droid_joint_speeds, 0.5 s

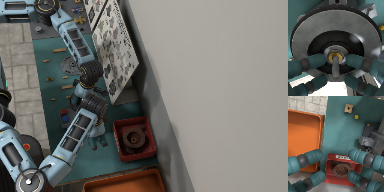R joints 111 82 -98 125 -80 99 129, 368 -315 237, 0 0 -100, -9 100 0, 32, tips 19 -24 109, 19 24 109, -19 24 110, -19 -24 109. L joints 98 -9 -100 72 -72 89 -46, 384 -101 162, -15 10 -98, -57 -82 0, 25, tips 18 20 108, 19 -21 107, -19 -20 109, -19 20 109. Torso joints 697. Base. Camera 135 -960 1553, 30 48 -82, 93 -35 13

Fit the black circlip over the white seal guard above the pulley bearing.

[0.01, 0.01, 0.01, 0.03, 0.00, 0.00, 0.02, 0.71, 0.000, 0.000, 0.000, 0.000, 0.000, 0.000, 0.000, 0.000, 0.000, 0.000, 0.000, 0.000, 0.05, 0.02, 0.05, 0.04, 0.03, 0.04, 0.03, 0.76, 0.001, 0.000, -0.003, 0.000, 0.000, -0.002, 0.000, 0.000, 0.000, 0.000, 0.000, 0.000, 0.001, 0.000, 0.000, 0.000]
